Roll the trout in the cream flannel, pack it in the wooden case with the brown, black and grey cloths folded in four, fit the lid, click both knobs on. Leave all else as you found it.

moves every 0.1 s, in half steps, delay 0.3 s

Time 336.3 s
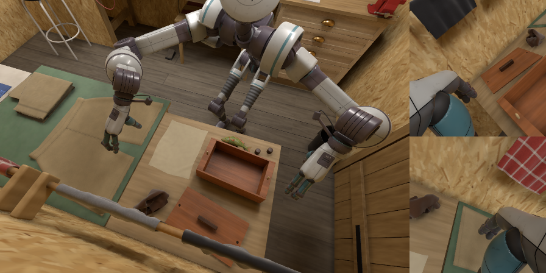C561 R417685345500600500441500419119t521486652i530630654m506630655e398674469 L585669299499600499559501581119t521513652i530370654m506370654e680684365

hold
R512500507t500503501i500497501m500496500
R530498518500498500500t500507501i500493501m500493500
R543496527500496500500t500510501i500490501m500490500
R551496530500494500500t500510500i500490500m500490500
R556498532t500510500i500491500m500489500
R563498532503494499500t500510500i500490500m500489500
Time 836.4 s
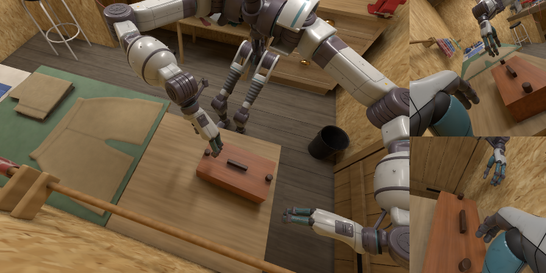C561 R501674338500600499560500420105t521495653i533620655m509621654e412621447 L580672261475597508592526471091t521498653i530386654m506386654e661631346

R473478531502508501500i500504499m500503500e483480534 L504492501t500508499m500491500
R473480531500508500500 L504490501t500505499i500495499
R471484532501510498500 L502492501
R471484532503508499500 L502494501
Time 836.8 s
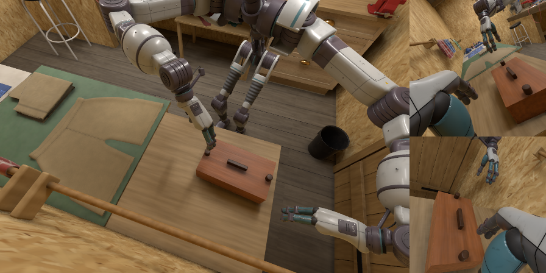C561 R496668345500600499556500417119t521487652i534628654m509630655e407617455 L581670262475597508592526471118t521512652i530373654m505373655e661631346

R472486530502508501500 L502496501
R474492529500508500500
R475494527500506500500e487492536 L502498501
R476496525502504501500
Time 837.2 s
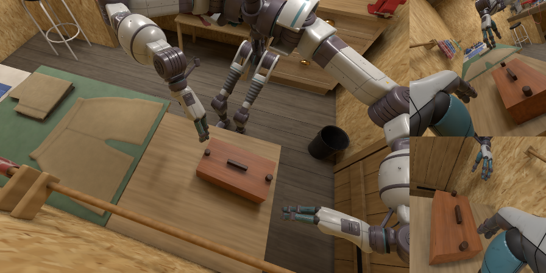C561 R489664351500600500550500413119t521487652i534629654m509630655e403615463 L581669262475597508592526471119t521514652i530370653m505370655e662631346

R481498521502504501500 L500498500
R489502513
hold
hold
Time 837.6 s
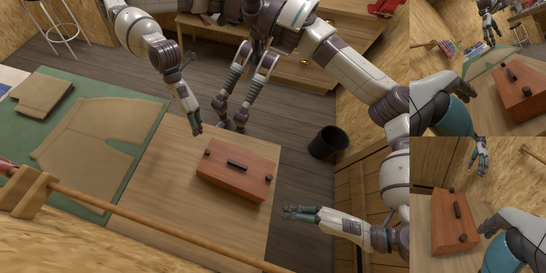C561 R484663357500600500546500411119t521487652i534629654m509630655e401614470 L581668262475597508592526471119t521514652i530370653m505370655e662630347

hold
hold
hold
hold
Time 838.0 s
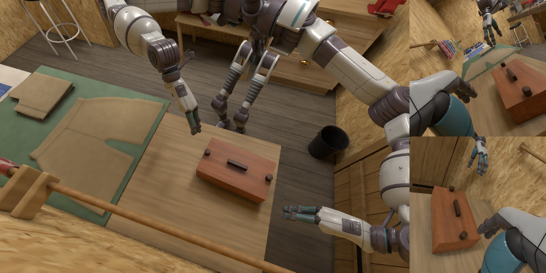C561 R484663357500600500546500411119t521487652i534629654m509630655e400615471 L582668262475597508592526471119t521514652i530370653m505370655e662630346

hold
hold
hold
hold
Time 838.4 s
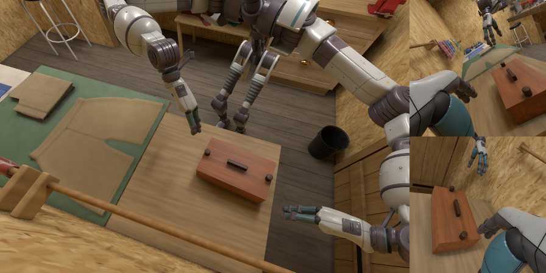C561 R484663357500600500546500411119t521487652i534629654m509630655e400614471 L581668262475597508592526471119t521514652i530370653m505370655e662630346

hold
hold
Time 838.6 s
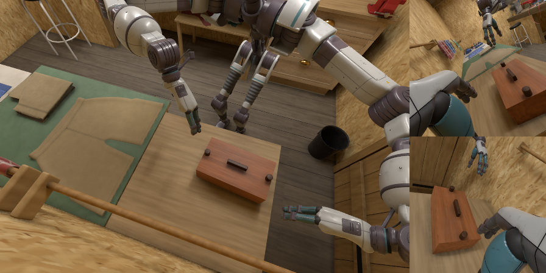C561 R484663357500600500546500411119t521487652i534629654m509630655e400614471 L581668262475597508592526471119t521514652i530370653m505370655e662630346

hold
hold
hold
hold
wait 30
done
